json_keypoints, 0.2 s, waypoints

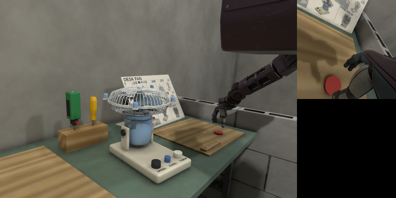R 471 -459 64, 0 0 -100, 94 -35 0, 56, tips 13 5 105, 20 74 106, 5 74 105, -9 34 56, -18 33 51. Base. Camera -127 381 363, 81 -55 -20, -56 -83 4
{"arm": {"points": [471.2, -459.5, 184.0, 435.6, -445.8, 64.0, 507.0, -472.1, 64.0], "thumb": [12.7, 4.8, 104.8], "index": [19.7, 73.5, 105.8], "middle": [5.2, 73.5, 105.1], "ring": [-8.6, 34.1, 55.8], "little": [-18.2, 32.7, 50.6]}, "base": [0.0, 0.0, 0.000]}

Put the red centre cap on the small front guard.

{"arm": {"points": [472.1, -460.3, 177.2, 436.6, -446.9, 57.1, 508.2, -473.5, 57.3], "thumb": [12.8, 4.5, 104.8], "index": [19.7, 73.7, 105.8], "middle": [5.2, 73.6, 104.4], "little": [-18.2, 32.6, 50.2]}, "base": [0.0, 0.1, 0.001]}
